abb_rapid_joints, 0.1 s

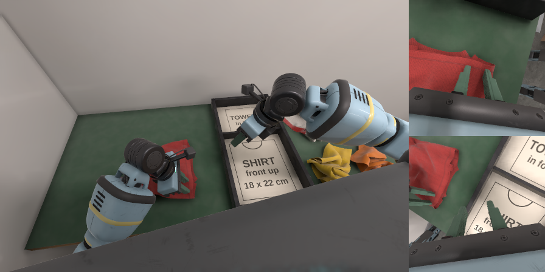R joints 60 54 -52 120 67 -79 23, 437 -215 941, 22 30 -93, 54 -83 -13, 40. L joints 36 1 -37 101 33 -103 -50, 379 -23 835, -5 -37 -93, -99 13 1, 26. Torso joints 484. Base. Head -15 52. Camera 130 -19 1399, 59 -16 -79, -26 -97 0
T_ROB_R: MoveAbsJ [59.9,54.5,-51.7,120.3,67.2,-79.3,23.1], vmax, fine, tool0;
T_ROB_R: g_MoveTo 40.1;
T_ROB_L: MoveAbsJ [35.7,1.2,-37.4,100.8,33.1,-102.6,-49.6], vmax, fine, tool0;
T_ROB_L: g_MoveTo 26.1;
Set_torso [483.6];
Set_base [0.0,0.0,0.0];
Set_head [-15.0,52.1];

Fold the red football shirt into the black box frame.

T_ROB_L: MoveAbsJ [35.6,1.2,-37.5,100.5,32.9,-102.1,-49.8], vmax, fine, tool0;
